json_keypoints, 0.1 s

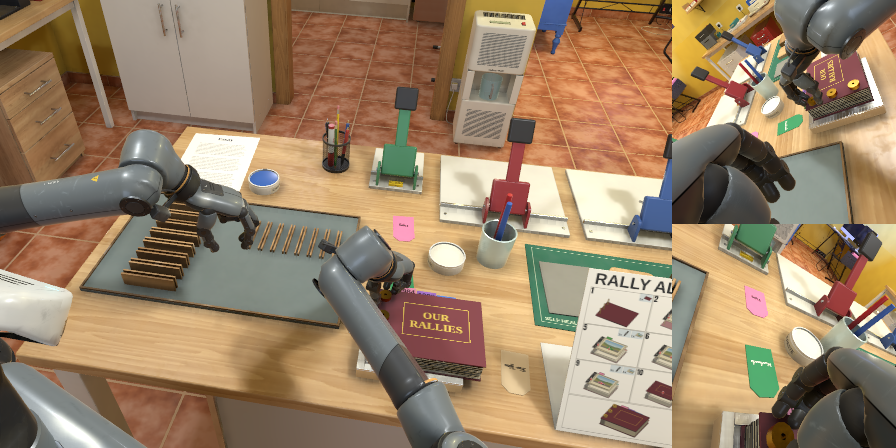R 667 -83 93, -1 -1 -100, 99 -16 -1, 30, tips 17 24 124, 26 69 124, 6 70 124, -13 40 65. L 515 172 225, 1 1 -100, -76 65 0, 37, tips 16 -20 123, 26 -74 125, 6 -73 124, -13 -40 66. Base. Camera 12 -329 870, 66 37 -65, 50 -86 3
{"right": {"points": [668.5, -81.8, 212.7, 642.1, -78.7, 93.0, 691.4, -86.6, 92.3], "thumb": [16.8, 23.6, 123.5], "index": [25.6, 69.5, 124.5], "middle": [5.6, 70.5, 124.5], "ring": [-13.1, 40.2, 65.0]}, "left": {"points": [514.6, 170.9, 344.7, 493.8, 190.4, 224.7, 537.0, 153.6, 224.7], "thumb": [16.5, -20.2, 123.3], "index": [25.9, -73.5, 124.9], "middle": [5.6, -73.3, 124.4], "ring": [-13.1, -40.4, 66.3]}, "base": [0.0, 0.0, 0.000]}

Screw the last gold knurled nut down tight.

{"right": {"points": [667.6, -83.9, 212.5, 642.2, -92.3, 92.9, 689.4, -76.1, 92.1], "thumb": [17.2, 23.5, 123.8], "index": [25.4, 69.4, 124.5], "middle": [5.6, 70.2, 124.1], "ring": [-13.3, 40.5, 65.4]}, "left": {"points": [514.7, 171.7, 344.8, 493.8, 191.2, 224.8, 537.0, 154.4, 224.8], "thumb": [16.6, -19.5, 123.5], "index": [25.9, -73.0, 125.0], "middle": [5.6, -73.0, 124.5], "ring": [-13.3, -40.7, 66.2]}}
